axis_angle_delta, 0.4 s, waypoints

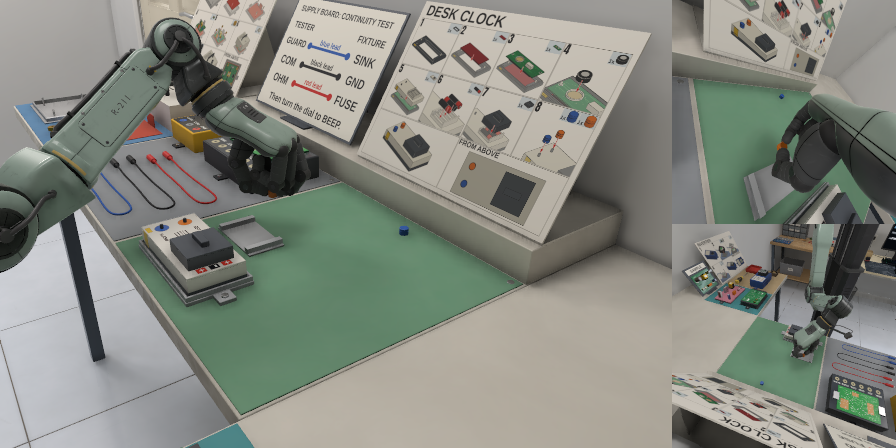R 264 495 58, 5 2 -100, 98 21 5, 2, tips 23 39 129, 25 68 131, 8 54 76, -13 52 67. Base. Camera 712 -220 439, -38 80 -45, 90 43 0

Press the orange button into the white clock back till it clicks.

position: -6.4 -6.8 -0.1; rotation: -0.04 0.02 1.00 11.8; gripper: 0.0; thumb: 0.1 0.7 -0.3; index: 0.1 -0.7 -0.4; middle: 0.0 0.0 0.1; ring: 0.0 0.0 0.0
base: 0.0 0.0 0.0
